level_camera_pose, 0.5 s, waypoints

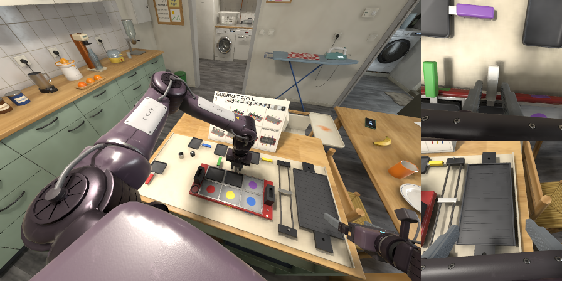R 450 521 127, 13 77 63, 98 0 -21, 110. L 131 617 402, 2 100 8, 95 0 -30, 30. Base. Head 37 46. Camera 665, 0 72 69, 100 0 0
R613630282513577563598500479110 L533654350502600508595500470030 B500500500 E500500

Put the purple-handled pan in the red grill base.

L532647353503600509594500465044
